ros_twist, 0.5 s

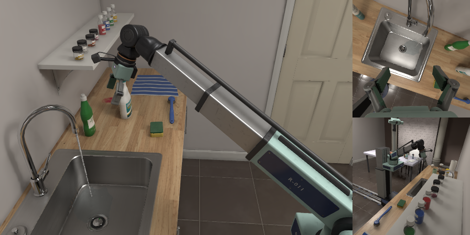R 776 -359 1298, 41 10 -91, 40 -92 8, 96. Base. Camera 477 502 1785, 7 -83 -55, -100 -8 0

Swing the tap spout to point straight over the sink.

twist: {linear: {x: 0.198, y: -0.007, z: -0.034}, angular: {x: -0.15, y: -0.04, z: 0.39}}
gripper: {position: 0.076}
cmd_vel: {linear: {x: 0.001, y: 0.000}, angular: {z: 0.000}}
